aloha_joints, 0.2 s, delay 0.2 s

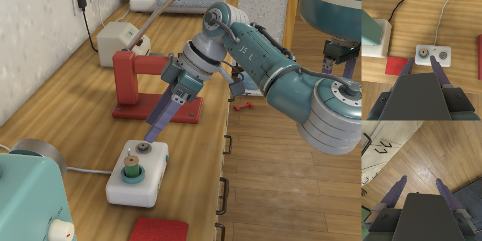R joints 86 0 -79 89 -94 101 -92, 292 45 98, 0 0 -100, 0 -100 0, 80. L joints 84 88 -68 94 62 -89 57, 340 543 178, 32 45 -83, 82 -58 0, 46. Torso joints 558. Camera -171 843 572, 68 -49 -54, -59 -81 -2
[1.470, 1.531, -1.178, 1.637, 1.082, -1.554, 0.991, 0.58, 1.503, -0.006, -1.381, 1.545, -1.644, 1.759, -1.603, 1.00, 0.558]

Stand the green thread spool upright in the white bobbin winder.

done
